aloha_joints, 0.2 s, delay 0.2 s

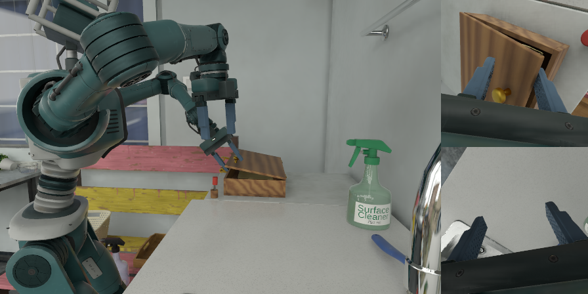R joints 124 61 -100 115 -70 99 -70, 387 -261 1163, 7 -1 -100, 82 57 5, 80. L joints 112 27 -121 112 -118 49 -13, 513 47 1019, 56 -23 -80, -74 31 -60, 52. Torso joints 437. Base. Camera 218 -947 1236, 24 96 -15, 97 -24 0
[1.959, 0.475, -2.107, 1.958, -2.067, 0.858, -0.226, 0.48, 2.169, 1.062, -1.738, 2.013, -1.221, 1.736, -1.216, 0.73, 0.437, 0.000, 0.000, 0.000]

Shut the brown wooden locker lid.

[1.941, 0.492, -2.120, 2.002, -2.089, 0.876, -0.202, 0.47, 2.170, 1.062, -1.738, 2.014, -1.221, 1.736, -1.216, 0.73, 0.437, 0.000, 0.000, 0.000]
